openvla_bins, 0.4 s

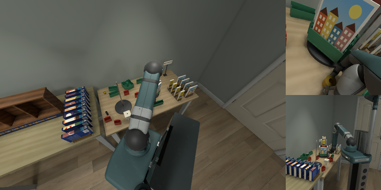R 84 73 1047, -18 54 82, 52 -66 55, 10, tips 15 28 124, 16 64 125, 6 44 70. Base. Head -62 50. Camera 873, 0 -64 -77

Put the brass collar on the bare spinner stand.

111 105 85 128 123 122 0 128 128 128 128 128 128 128 128 125 128 128 128 128 128
